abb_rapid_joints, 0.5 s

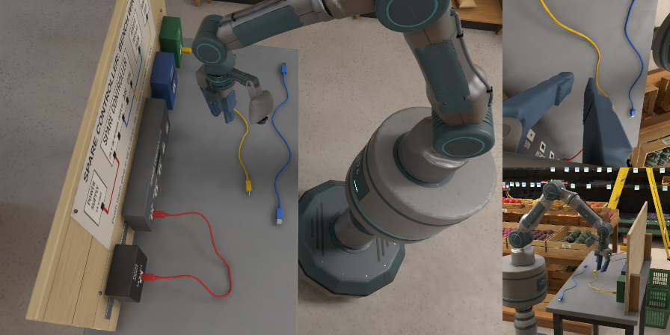R joints 7 34 95 4 60 -70, 569 -52 951, -15 8 -98, -85 49 18, 22. Torso joints 164. Base. Camera 548 491 1801, -5 -43 -90, -99 -6 8
MoveAbsJ [7.2,34.4,94.5,4.2,60.4,-69.6], vmax, fine, tool0;
g_MoveTo 21.9;
Set_torso [164.1];
Set_base [0.0,0.0,0.0];

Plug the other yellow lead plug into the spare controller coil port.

MoveAbsJ [-2.8,32.4,101.7,2.2,57.0,-79.7], vmax, fine, tool0;
Set_base [0.0,0.1,0.0];
